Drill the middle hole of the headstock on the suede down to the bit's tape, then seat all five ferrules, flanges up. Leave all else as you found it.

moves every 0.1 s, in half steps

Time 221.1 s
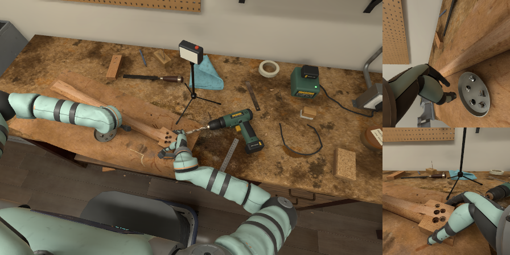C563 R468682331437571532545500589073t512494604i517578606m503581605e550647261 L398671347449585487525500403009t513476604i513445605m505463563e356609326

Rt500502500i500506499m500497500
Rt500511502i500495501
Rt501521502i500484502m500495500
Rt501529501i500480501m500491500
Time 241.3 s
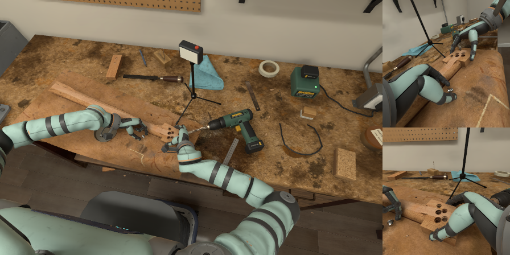C563 R469682336436571529541500591067t512499605i517579606m503579605e551644264 L437685338532588466425502434011t513477605i513444605m506463562e340633308

L501506498
hold
Lm499500500
Li499499500
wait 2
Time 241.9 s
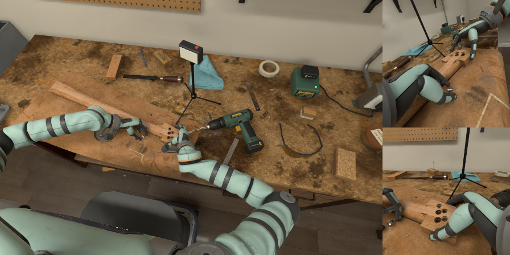C563 R469682336436571529541500591067t512499605i517579606m503579605e551644264 L437685338532589467425503434010t512477605i513445605m505464562e340634308

L498502499489502496500t500494500i500504500
L499502502482502492500
L499500502487502495500t500494500i500505500
Lt500494500i500505500
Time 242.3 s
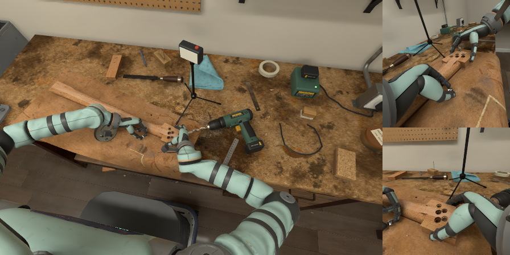C563 R469682336436571530541499591067t512499605i517579606m503579606e551644264 L437685338535584459424501435002t513472605i513449605m504464562e340633308

Lt500494500i500505500
Lt500494500i501505500m501499501
Rt500524500i500481500m501489500 Lt500497499i500503499
Lt501495498i501505498m501499499
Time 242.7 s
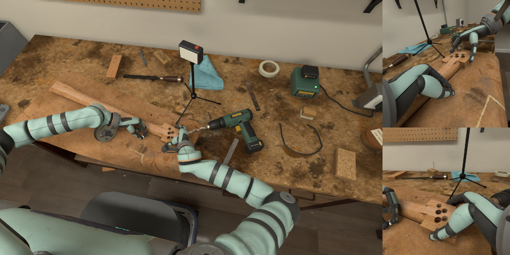C563 R469682336436571529541499591067t512499605i517579606m503579606e551644264 L437685338535584459423501436000t513468606i513451606m505464561e340633308

Lm500500498
Lt500492498i501508498m500500497
Lt500492498
hold
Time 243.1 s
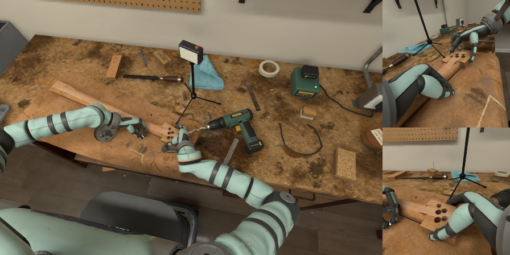C563 R469682336436571530541500591067t512499605i517579606m503578606e551644264 L438685338535584459423500436000t513468605i513452606m505464559e340633309

Li501507498m501499498
hold
hold
L499498497
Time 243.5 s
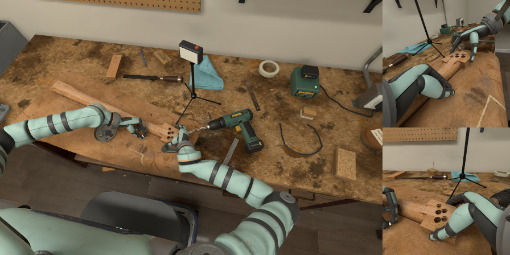C563 R469682336436571530542500591067t512499605i517579606m503578606e551644264 L438685338535584459424500436000t513468605i513452606m506463557e340633309

L499492497
L499486497
L498484499
L499482497
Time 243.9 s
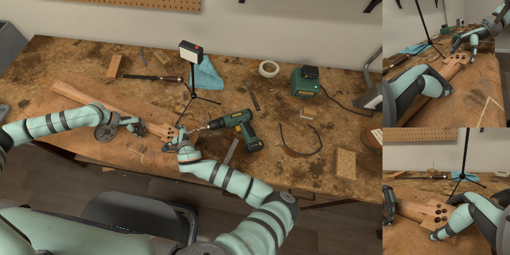C563 R469682336436571530542500591067t512499605i517579606m503578606e551644264 L437683338535584458424500435000t513463604i514456605m506463557e340632309

L501480498t500497499
L501486498
hold
hold
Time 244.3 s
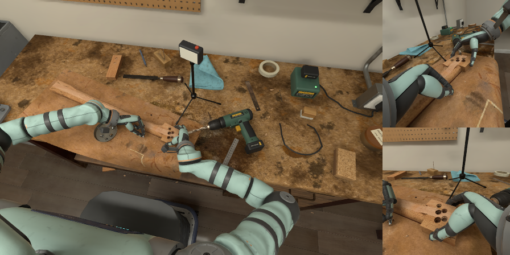C563 R469682336436571530542500591067t512499605i517579606m503578606e551644264 L437681338535584458424500435000t512464604i514455605m506463557e339631309

L497498501499504497500
L495498504498506495500t500500499i500500499m500500501
L495498504497508494500t500507500i499494500m499500504
L497498505497508494500t500512500i499490500m499500505
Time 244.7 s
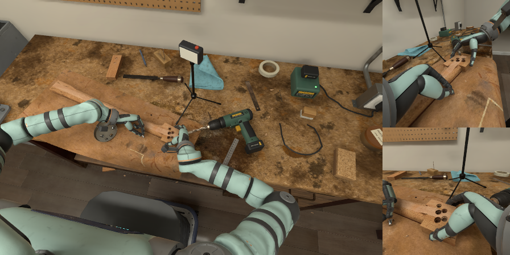C563 R469682336436571530542500591067t512499605i517579606m503578606e551644264 L437681339536582455421501439000t512466604i514454605m506463558e340632309

L499500502498506495500m500500502
L499504497m500500502
L499510497
L498514499
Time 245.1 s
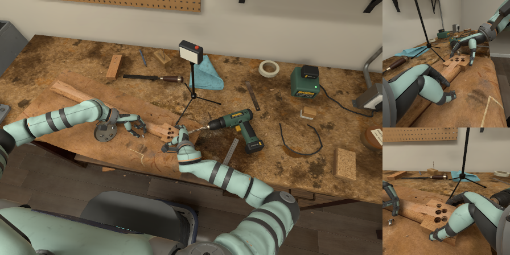C563 R469682336436571530542500591067t512499605i517579606m503578606e551644264 L437682339537581454419503441009t512476604i513446605m505463562e341634308

L499514497i500499500
L501512498
L501506498
Lm500500501
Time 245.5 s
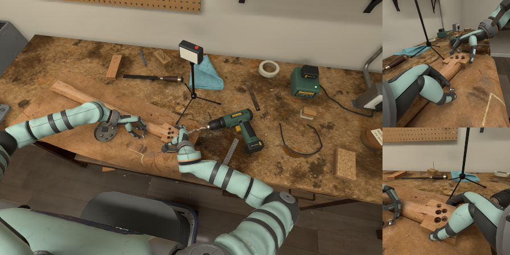C563 R469682336436571530542499591067t512499605i517579606m503579606e551644264 L436684339537581454420503441009t512476604i513446605m505463562e341635308

hold
Li499497501
hold
hold
hold
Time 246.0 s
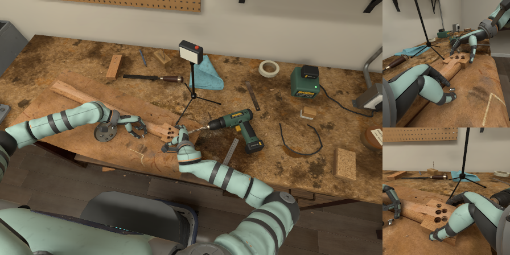C563 R469682336436571530542499591067t512499605i517579606m503579606e551644264 L436684339537581455420504441009t512477604i513446606m505464562e341635308

L502500497507504508500i498497500
L504496493515510513500
L507496492520512513500
L507494492522512514500
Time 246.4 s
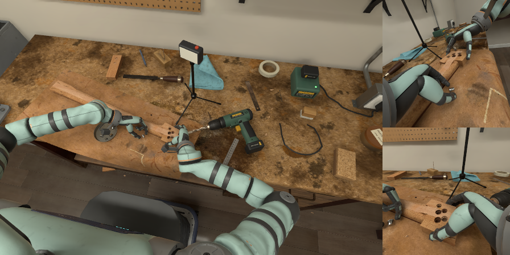C563 R469682336436571530542500591067t512499605i517579606m503578606e551644264 L437685339527589463415503447010t512477604i512444605m505463563e342633310

L505496491522512514500
L502498492521512512500i500501500
L501500494514508508500
L500502496
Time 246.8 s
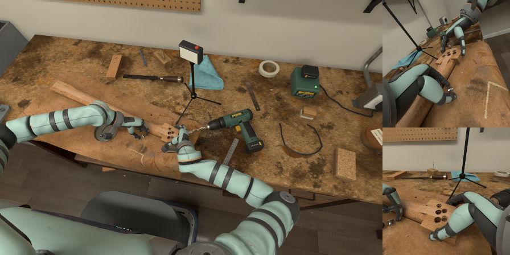C563 R469682336436571530542500591067t512499605i517579606m503578606e551644264 L437685338517595473412503453010t512477604i512444606m505463563e343631312

L501502498
hold
hold
L499500497
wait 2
Lt500496500i501506500
hold
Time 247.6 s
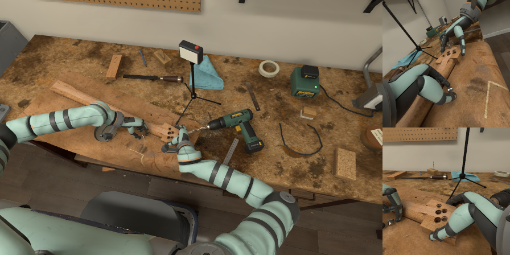C563 R469682336436571530542500591067t512499605i517579606m503578606e551644264 L437685338517595473412503453008t513476604i513447606m505463563e343631312

Li501506500
Lt500495500i501506500
Li501506500
Lt500494500i501506500
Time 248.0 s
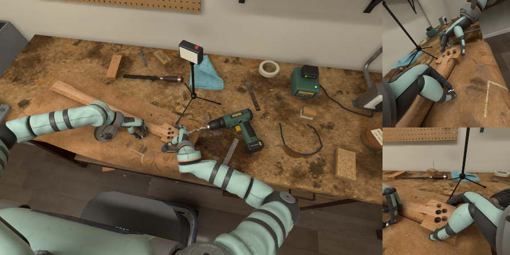C563 R469682336436571530542500591067t512499605i517579606m503578606e551644264 L437685338517595473412503453004t513475605i514453606m505463563e343631312

L501500498t500499500i501506499
Lt500495499i500504499
Lt500491498i500506498m500500498
Lm500500497
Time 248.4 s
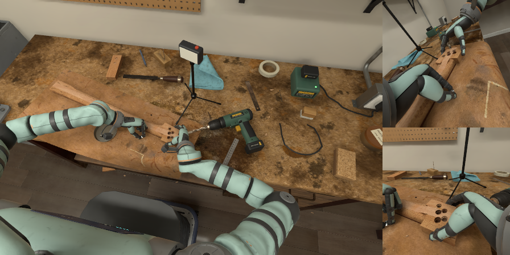C563 R469682336436571530542500591067t512499605i517579606m503578606e551644264 L437685338517595473412502453002t513475605i514457605m505463562e343631312

hold
Lm500500497
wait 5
Rt499525500i501481500
hold
hold
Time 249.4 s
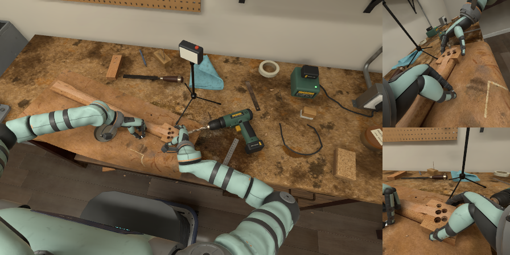C563 R469682336436571530542500591067t512499605i518579606m503578606e551644264 L437685338517595473412503453002t513475605i514457605m505463558e343631312

L501498498
L501494498
L501490498
L499486497
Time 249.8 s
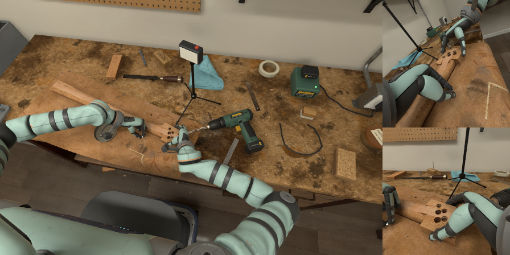C563 R469682336436571530542500591067t512498605i518579606m503578606e551644264 L437684338517595473412503453000t512472605i514457606m505463558e343630312

L499484497
L499482497
L499482497i501503499m500500499
L499486497
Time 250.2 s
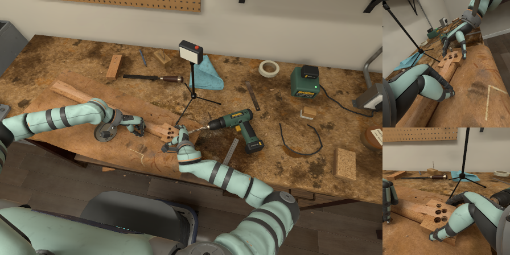C563 R469682336436571530542500591067t512499605i518579606m503578606e551644264 L437681338517595473412503453000t513469604i515459605m505463558e342629312

L501492498
Li500503499
hold
hold
Lt500496499
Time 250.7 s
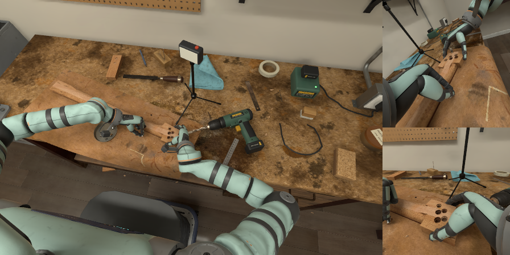C563 R469682336436571530542500591067t512499605i518579606m503578606e551644264 L438681338517595473412503453000t513469604i514460605m505463557e342628313

hold
hold
L497490496509500508500i500501499
L497484496520500513500t500502500i499494501m500500502
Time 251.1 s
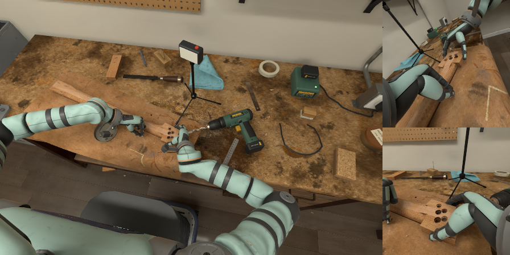C563 R469682336436571530542500591067t512498605i518579606m503578606e551644264 L437681338517595474412502453000t512469604i514459605m505463557e342628313

L497484496524498514500t500507500i498487501m500500504
L497484496526498515500t500509500i498484501m500500505
L497484496525498516500
L499484497522498514500
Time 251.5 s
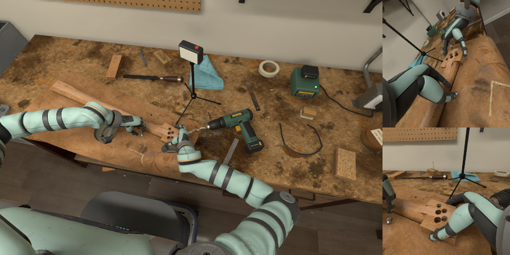C563 R469682336436571530542500591067t512499605i518579606m503578606e551644264 L437678339506600492412501452007t512475604i513448606m505463562e343626314

L499488497514500508500
hold
hold
hold
Lt500501500i500498500
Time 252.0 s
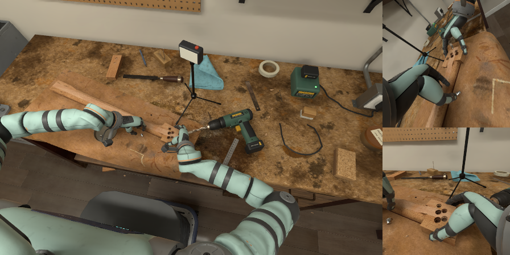C563 R469682336436571530542500591067t512499605i518579606m503578606e551644264 L436676339500600500412500452012t512478604i513444606m505463563e343626315

Lt500508501i499490501
Lt500519502i499479501
Lt500527500i500473499
Lt501524498i501478497
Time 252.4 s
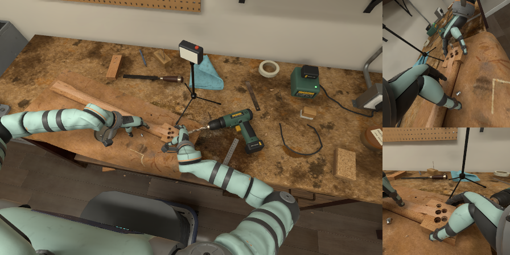C563 R469682336436571530542500591067t512499605i518579606m503578606e551644264 L436676339500600500412500452046t512500606i512419606m505463563e343626315

hold
hold
Rt500525500i499481500m500490499 Lt500503499
hold
Lt500494501i500502501
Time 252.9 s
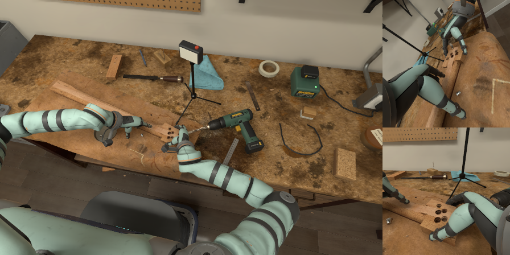C563 R469682336436571530542500591067t512498605i517579606m503578606e551644264 L436676339500600500412500452060t513510603i513412604m505463563e343626315

Lt500491499i500507500
Lt500487494i500512495
Lt500487488i500512490
Lt500489488i500511487
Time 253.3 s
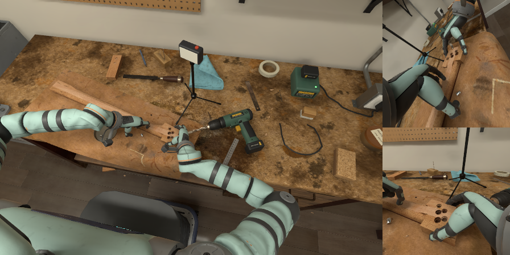C563 R469682336436571530542500591067t512498605i517579606m503578606e551644264 L436676339500600500412500452035t513493596i513427598m505463563e343626315

Lt500489492i500510491
Lt501490496i501510496
Li501510499
Li500505500
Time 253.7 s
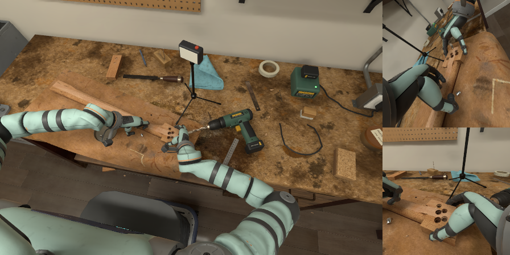C563 R469682336436571530542500591067t512498605i517579606m503578606e551644264 L436676339500600500412500452020t514483590i514438591m505463563e343626315

Lt500499500i501505500
hold
Lt500499500
Lt500497500i500501500
Lt500499500i500502500
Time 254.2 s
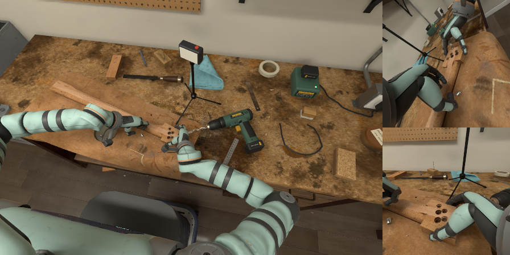C563 R469682336436571530542500591067t512498605i517579606m503578606e551644264 L436676339500600500412500452014t514480590i515443591m505463563e343626315

Lt500492498i501509497m500500498
Lt500498500i500501500m500501500
Li499497501m500500501
Lm500500501
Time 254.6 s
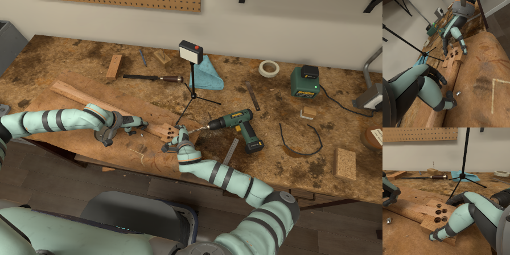C563 R469682336436571530542500591067t512498605i517579606m503578606e551644264 L436676339500600500412500452011t514478590i514445591m505464562e343626315

hold
Li500499500
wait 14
Rt499525499
hold
hold
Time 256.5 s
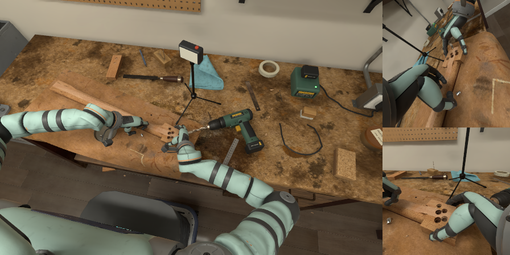C563 R469682336436571530542500591067t512498605i517579606m503578606e551644264 L436676339500600500412500452012t514478590i514443592m505464563e343626315

hold
Li500499501
Lt501505506i499494507
Lt500516513i498482513
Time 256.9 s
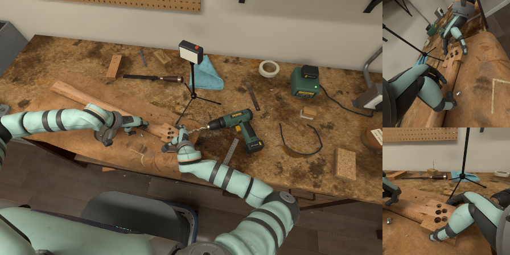C563 R469682336436571530542500591067t512498604i517579606m503578606e551644264 L436676339500600500412500452014t514479592i514441594m505464563e343626315

Lt501527513i499476511
Lt499526506i500476503
Lt498517500
hold
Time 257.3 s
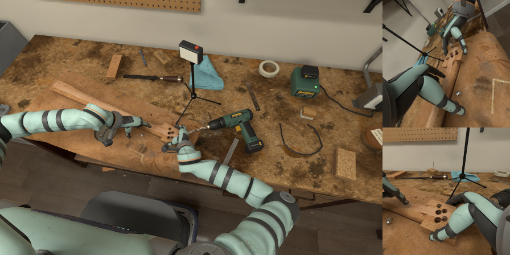C563 R469682336436571530542500591067t512498604i517579606m503578606e551644264 L436676339500600500412500452057t514508604i513413604m505464563e343626315

hold
hold
L500500500t500499500i500505501
L500502500498498499500t500494501i500513502
L499500497497498498500t500488501i500517502
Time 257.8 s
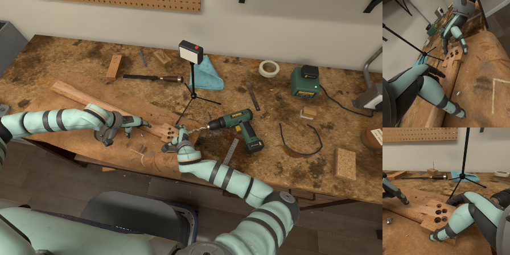C563 R469682336436571530542500591067t512498604i517579606m503578606e551644264 L436677339501600499412500452055t513508604i513417605m505464563e343626315

L499500497495500497500t500485501i500515501
L498502499495500497500t500488500i500512500
L500502500497498496500t500489500i500510500
L500500500497498496500t500488500i500511500
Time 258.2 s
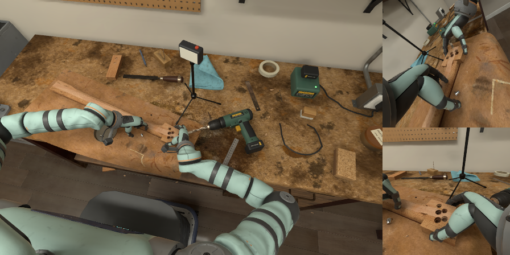C563 R469682336436571530542500591067t512498604i517579606m503578606e551644264 L436678339503600496413501451031t513492605i513434606m505464563e343626314

L499500497497498498500t500489500i500512500
L499502497497498498500t500490500i500506500
L499502497497500498500t500491500i500505500
L498502499497500498500t501487497i502516495m500500499
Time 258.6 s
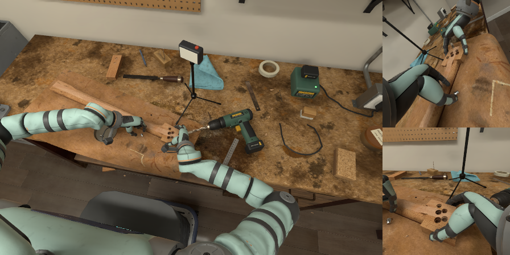C563 R469682336436571530542500591067t512498604i517579606m503578606e551644264 L436678339505600494413501450015t513481605i513444606m505464563e342627314

L500502500497498496500t500499500i500502500m500499500
L501500498497498496500t500496499i500503499m500499500
L499500497497500498500t499502501i499493502m500500501
L498500499497500498500
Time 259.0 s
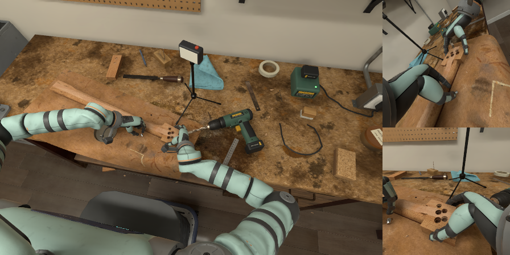C563 R469682336436571530542500591067t512498604i517579606m503578606e551644264 L436679339507599491414501449005t513474604i513450605m505463562e342627313

L500502500497498496500m500501500
L500502500497498496500
L499500497495498497500
L499500497
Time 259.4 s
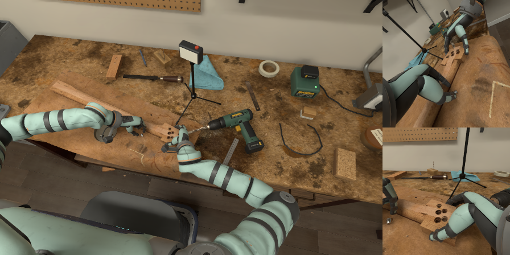C563 R469682336436571530542500591067t512498604i517579606m503578606e551644264 L436680339509599489414502449008t513476605i513446606m505464563e342628313

L500502500497500498500
L500502500497500496500
L499500497497498496500
L499500497497498498500
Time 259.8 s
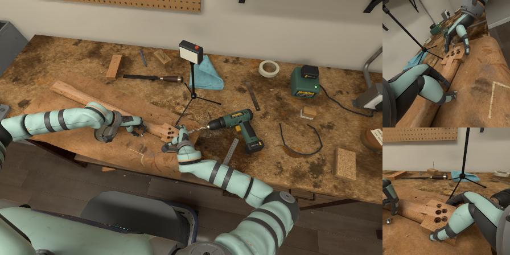C563 R469682336436571530542500591067t512498604i517579606m503578606e551644264 L436681339512598486415503448008t513476605i513446606m505464563e341628312

Rt498525500i501480500m501490499 L498502499497500498500
hold
hold
hold
